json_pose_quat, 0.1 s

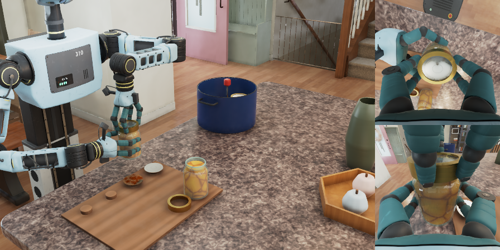R 379 19 112, 3 99 -16, 100 -3 0, 71, tips 18 -44 131, 19 43 131, -19 43 131, -19 -44 131. L 377 23 174, 0 0 -100, -24 97 0, 57, tips 19 36 130, 19 -38 131, -19 -38 131, -19 37 131. Base. Camera 1426 -877 808, -59 69 -42, 76 64 -2
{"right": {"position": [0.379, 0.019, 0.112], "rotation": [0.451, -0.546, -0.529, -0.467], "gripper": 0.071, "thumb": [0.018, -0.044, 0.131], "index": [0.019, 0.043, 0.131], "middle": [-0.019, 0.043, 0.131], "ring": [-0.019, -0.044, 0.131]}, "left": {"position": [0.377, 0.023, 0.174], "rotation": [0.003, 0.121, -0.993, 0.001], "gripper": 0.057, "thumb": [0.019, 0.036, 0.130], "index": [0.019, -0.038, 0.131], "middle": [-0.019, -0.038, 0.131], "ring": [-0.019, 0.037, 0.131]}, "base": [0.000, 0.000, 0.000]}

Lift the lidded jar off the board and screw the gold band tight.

{"right": {"position": [0.378, 0.019, 0.114], "rotation": [0.450, -0.546, -0.530, -0.468], "gripper": 0.056, "thumb": [0.018, -0.020, 0.127], "index": [0.019, 0.005, 0.123], "middle": [-0.019, 0.004, 0.122], "ring": [-0.019, -0.006, 0.123]}, "left": {"position": [0.377, 0.024, 0.174], "rotation": [0.003, 0.126, -0.992, 0.000], "gripper": 0.059, "thumb": [0.019, 0.038, 0.130], "index": [0.019, -0.040, 0.131], "middle": [-0.019, -0.040, 0.131], "ring": [-0.019, 0.039, 0.131]}}
